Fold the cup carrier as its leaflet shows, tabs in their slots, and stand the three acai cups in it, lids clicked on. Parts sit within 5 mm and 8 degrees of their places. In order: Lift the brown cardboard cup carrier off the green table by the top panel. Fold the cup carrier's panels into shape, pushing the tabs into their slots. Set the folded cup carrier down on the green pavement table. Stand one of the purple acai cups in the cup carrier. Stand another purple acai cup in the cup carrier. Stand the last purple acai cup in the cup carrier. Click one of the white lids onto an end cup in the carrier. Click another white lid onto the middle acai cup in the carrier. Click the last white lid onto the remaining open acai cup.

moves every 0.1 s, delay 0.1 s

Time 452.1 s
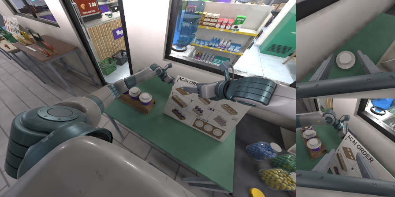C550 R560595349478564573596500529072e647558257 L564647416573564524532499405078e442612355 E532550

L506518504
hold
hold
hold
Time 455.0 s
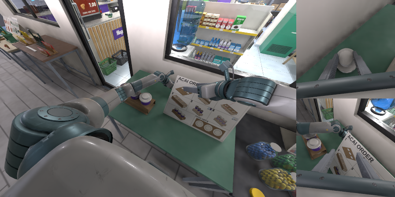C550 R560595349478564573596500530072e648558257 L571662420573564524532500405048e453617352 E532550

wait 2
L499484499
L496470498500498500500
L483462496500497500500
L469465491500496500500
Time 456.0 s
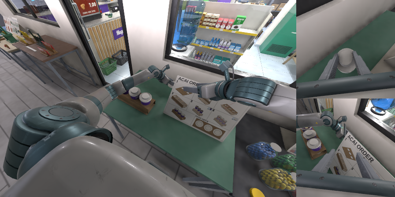C550 R560595349478564573596500530072e648558257 L556647416571564529538500408048e435613353 E532550

L440479484499497500500
L441479484500496500500
L441479484500496500500
L440479484500496500500
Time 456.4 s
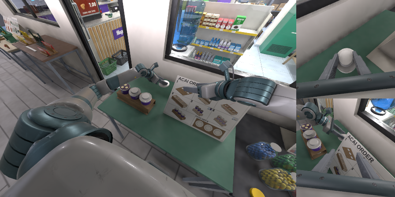C550 R560595349478564573596500530072e648558257 L534639411569564533543500410048e414609349 E532550

L440479484500496500500
L440479484499496500500e443461482
L441479485499496500500e443453480
L440479485500496500500
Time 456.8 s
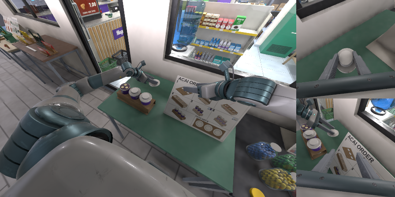C550 R560595349478564573596500530072e648558257 L513632406567564537548500412048e392598342 E532550

L440480485500496500500
L440482484500496500500
L443484485500496500500
L448487485500496500500e476398484
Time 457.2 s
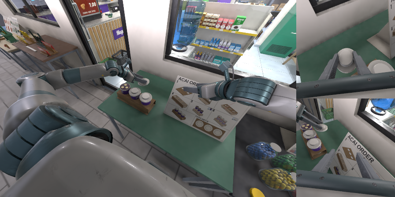C550 R560595349478564573596500530072e648558257 L491625401565564540553500415048e372574333 E532550

L448490485500496500500e488402484
L444493484500497500500e492415478
L438498483499497500500e490438470
L437503482499496500500e487459466
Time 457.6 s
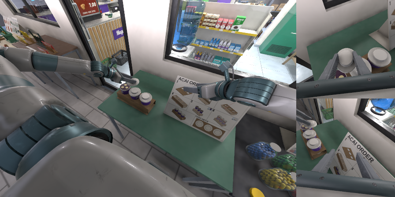C550 R560595349478564573596500530072e648558257 L471622396563564544557500418048e365538326 E532550

L440508483500496501500
L446511484500496501500
L457510487
L468508490499498501500
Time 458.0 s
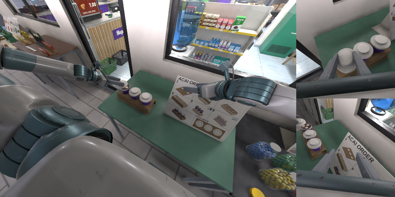C550 R560595350478564573596500530072e649558258 L450624391561564546560500420048e361527314 E532550

L480505493
L491502495500499500500
L497500497500499500500
L500499498
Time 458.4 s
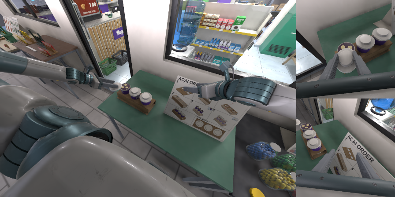C550 R560595350478564573596500530072e648558257 L441626388560564547562500421048e359524309 E532550

hold
hold
L508500504
L518502512
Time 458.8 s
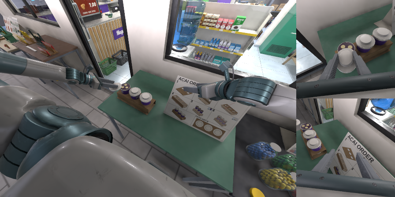C550 R560595350478564573596500530072e648558257 L441626388560565547562500422048e359525309 E532550

L528504519
L533506522
L530507520
L522508515
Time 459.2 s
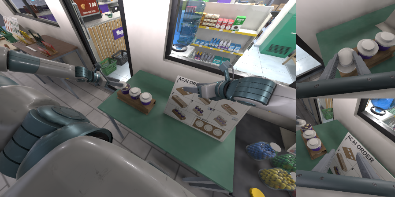C550 R560595350478564573596500529072e648558257 L451628395560565547562499422048e361531316 E532550

L513510508
L506512503
L502513500
L501511499
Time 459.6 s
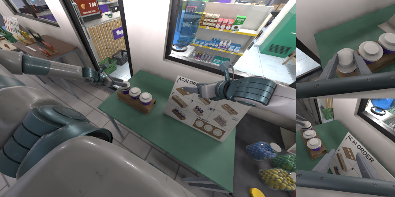C550 R560595349478564573596500530072e648558257 L455633399560565547562499422050e362538321 E532550

L501509498
L501508498
L500510498
L499514499
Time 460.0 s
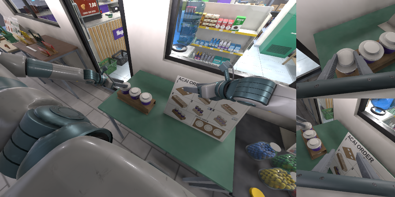C550 R560595350478564573596500530072e648558258 L455635399561564547562499422053e362542322 E532550

L500513499
L499516498
L499517498
L499517498
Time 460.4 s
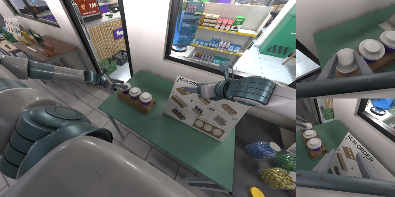C550 R560595350478564573596500530072e648558259 L455636400561562548562500421054e362545323 E532550

hold
hold
L499516498
L499511498
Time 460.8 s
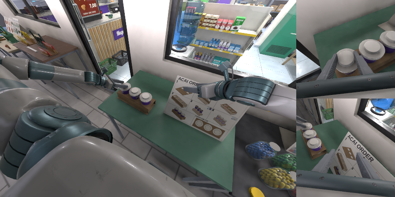C550 R560595350478564573596500530072e648558259 L455636400562562549562500422054e362545323 E532550

L499506498498500503518
L499502498
L500494498
L494482492
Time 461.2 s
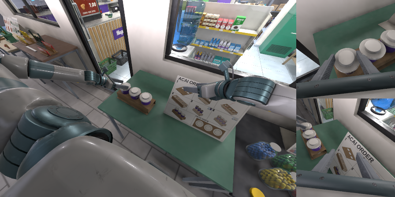C550 R560595350478564573596500529072e648558257 L455637399561564548562500421072e362544322 E532550

L490467488
L484454483
L481447481500500500500
L479442480
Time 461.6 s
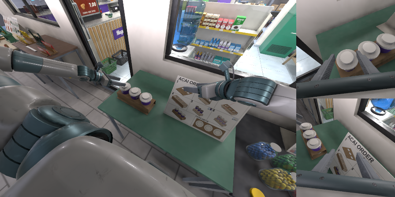C550 R560595349478564573596499530072e649558257 L451625396560564548562500422072e362533318 E532550

L479442481e521419477
L480445482
L483451483
L486460486
